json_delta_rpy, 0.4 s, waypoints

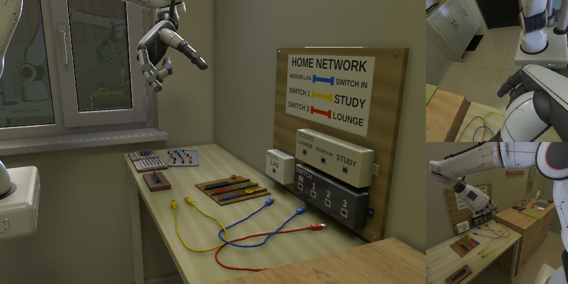R 549 -27 394, 31 -71 -63, -93 -9 -36, 80, tips 22 -5 177, 22 130 178, 8 62 105, -15 57 94, -31 55 85. Base. Camera 262 -917 462, 38 89 -26, 92 -40 0

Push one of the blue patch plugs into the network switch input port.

{"arm": {"position": {"x": 52.3, "y": -20.7, "z": -62.9}, "rotation": {"roll": 0.8, "pitch": 7.4, "yaw": 15.0}, "grip": 0.40, "thumb": {"thumb_x": 0.0, "thumb_y": 18.3, "thumb_z": -0.2}, "index": {"index_x": 0.0, "index_y": -17.8, "index_z": 0.0}, "middle": {"middle_x": 0.3, "middle_y": 0.1, "middle_z": 0.5}, "ring": {"ring_x": -0.1, "ring_y": 0.1, "ring_z": 0.0}, "little": {"little_x": 1.0, "little_y": 0.1, "little_z": 0.4}}, "base": {"forward": 0.0, "left": -0.2, "turn_left": 0.0}}
